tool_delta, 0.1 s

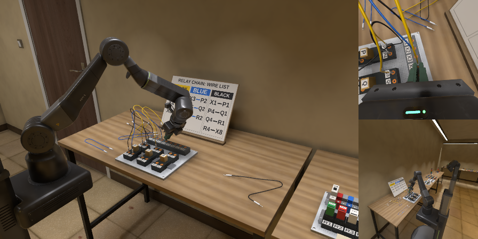R -89 611 1213, -40 82 42, 72 -1 69, 4. Base. Camera 677, -2 39 92, 100 5 0

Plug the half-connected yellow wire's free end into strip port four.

R494499509500499500496 B500500500
